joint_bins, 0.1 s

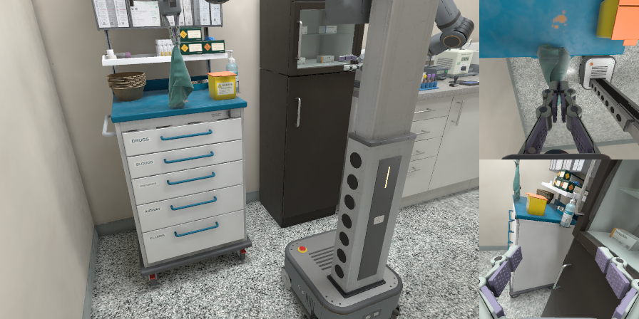R joints -23 44 97 138 -59 56, 415 -211 1117, 43 90 -7, 88 -40 26, 106. L joints 17 79 75 80 -105 -14, 412 602 1254, -1 -9 -100, 1 -100 9, 3. Torso joints 939. Camera -858 805 1297, 86 -31 -41, -35 -94 -3

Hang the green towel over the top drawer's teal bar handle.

128 128 128 128 128 128 255 127 128 123 131 124 124 11 128
